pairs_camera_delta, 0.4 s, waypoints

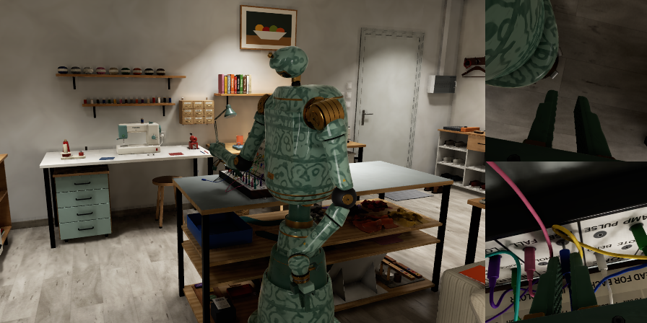R -19 76 2249, 60 70 39, -38 -18 91, 10. L 246 565 1492, 17 95 26, 36 19 -91, 20. Base. Camera 1404, 1 -98 -20

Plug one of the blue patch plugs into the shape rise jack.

R: position x=+0 y=+10 z=+2 rotation rx=+0.0 ry=+0.0 rz=+0.1 grip=-10 | L: position x=+0 y=+0 z=+0 | base forward=+0 left=+0 turn_left=+0.0
